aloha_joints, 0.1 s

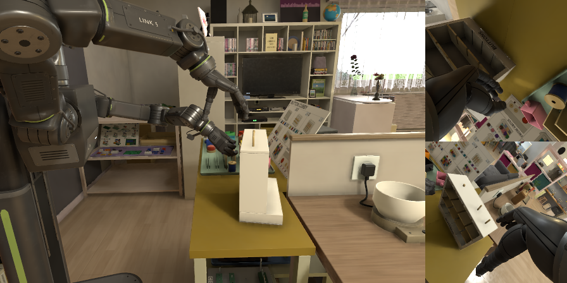R joints -13 128 28 113 103 -55 44, 493 -284 1089, 0 0 -100, 100 0 0, 81, tips 13 -10 103, 18 89 104, 3 90 105, -11 90 102, -24 88 86. L joints 73 19 -77 96 34 -67 -36, 613 -21 907, 82 29 -49, -9 91 40, 14, tips 12 -26 105, 19 -53 106, 5 -53 106, -9 -33 56, -18 -33 50. Torso joints 628. Base. Camera 304 -877 1200, 25 93 -27, 96 -26 -2
[1.277, 0.333, -1.347, 1.677, 0.598, -1.161, -0.628, 0.18, 0.012, -0.026, 0.105, 0.019, -0.053, 0.106, 0.005, -0.053, 0.106, -0.009, -0.033, 0.056, -0.018, -0.033, 0.050, -0.230, 2.237, 0.480, 1.970, 1.804, -0.966, 0.763, 1.00, 0.013, -0.010, 0.103, 0.018, 0.089, 0.104, 0.003, 0.090, 0.105, -0.011, 0.090, 0.102, -0.024, 0.088, 0.086, 0.628, 0.000, 0.000, 0.000]

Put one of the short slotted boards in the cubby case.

[1.191, 0.403, -1.199, 1.647, 0.638, -1.145, -0.396, 0.18, 0.013, -0.026, 0.105, 0.019, -0.053, 0.106, 0.005, -0.052, 0.106, -0.009, -0.033, 0.056, -0.018, -0.033, 0.050, -0.230, 2.238, 0.480, 1.970, 1.804, -0.966, 0.763, 1.00, 0.013, -0.010, 0.103, 0.018, 0.089, 0.104, 0.003, 0.090, 0.105, -0.011, 0.090, 0.102, -0.024, 0.088, 0.086, 0.628, 0.000, 0.000, 0.000]
